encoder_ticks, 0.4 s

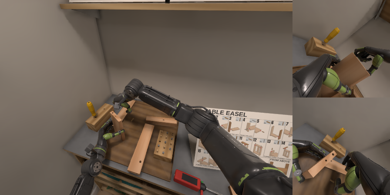R joints 68 13 -62 72 51 -66 4, 617 2 159, 10 -9 -99, 71 71 0, 29, tips 16 15 110, 16 74 108, 6 44 74, -10 40 66, -21 39 59. L joints 6 9 -21 90 42 -2 57, 557 46 105, 52 -86 0, -86 -52 -1, 86, tips 14 3 125, 21 -98 126, 3 -97 126, -13 -97 122, -28 -96 106. Torso joints 452. Base. Head -13 38. Camera 108 -19 634, 77 -17 -61, -22 -98 0
2817,2195,1342,2864,2630,1295,2088,29,16,15,110,16,74,108,6,44,74,-10,40,66,-21,39,59,2112,2146,1810,3073,2525,2021,2701,86,14,3,125,21,-98,126,3,-97,126,-13,-97,122,-28,-96,106,452,0,0,2048,1903,2477

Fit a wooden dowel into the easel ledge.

2764,2194,1315,2752,2594,1428,1969,10,18,29,106,18,62,108,6,44,74,-10,40,66,-21,39,59,2111,2146,1810,3074,2525,2021,2701,71,15,-29,126,20,-81,128,4,-88,126,-13,-92,123,-28,-96,106,452,0,0,2048,1903,2477
